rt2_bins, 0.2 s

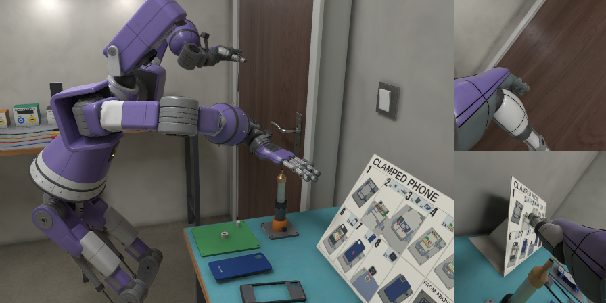R 642 -189 155, 34 -25 -91, 66 -62 42, 29, tips 55 104 74, 27 144 97, 4 150 106, -18 145 97. L 443 297 447, 94 27 -22, 25 -96 -10, 96, tips 15 12 123, 21 -106 124, 4 -106 125, -13 -107 122. Base. Camera 612 -1295 664, -13 93 -35, 99 14 0

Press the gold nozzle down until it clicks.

0 129 128 114 119 128 121 179 128 128 128 128 128 128 128 128 128 128 128 128 128 128 128 128 128 128 0 128 128 128 128 128 128 128 128 128 128 128 128 128 128 128
